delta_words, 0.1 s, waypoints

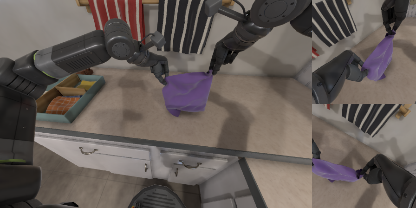R 203 180 358, -10 99 3, 26 0 97, 0, tips 4 47 121, 17 50 124, 7 45 63, -10 43 56, -22 42 51. L 36 232 374, 33 94 -5, -51 13 -85, 0, tips 16 -41 123, 17 -54 124, 6 -45 63, -10 -43 56, -22 -42 51. Base. Head 8 42. Camera 431, 0 69 72, 100 0 0

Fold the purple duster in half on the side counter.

R left 5 down 5 near 15 tipaway 0t511503500i501494498m500499501r500500500l500500500 L left 15 up 20 near 10 tipnear 1 ccw 10 tipleft 5t501491497i501507497m500500500r500500500l501502501 B500499500 E502500
